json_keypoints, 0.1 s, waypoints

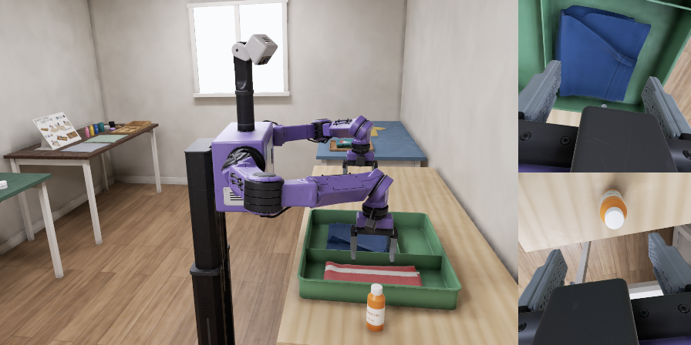R 450 -340 241, 0 1 -100, 100 -7 -1, 94. L 455 91 309, 0 -1 -100, -100 7 0, 94. Base. Camera 282 -1440 831, -13 95 -30, 99 12 -4
{"right": {"points": [450.4, -340.9, 361.4, 393.0, -335.9, 241.7, 506.8, -343.8, 241.1]}, "left": {"points": [454.8, 91.6, 428.9, 398.2, 94.6, 308.8, 511.5, 86.7, 308.9]}, "base": [0.0, 0.0, 0.000]}

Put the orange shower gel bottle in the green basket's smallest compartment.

{"right": {"points": [454.7, -347.5, 361.8, 397.5, -343.3, 242.0, 511.2, -351.2, 241.7]}, "left": {"points": [460.4, 94.0, 432.1, 404.0, 97.5, 312.0, 517.3, 89.6, 312.2]}, "base": [0.0, 0.0, 0.001]}
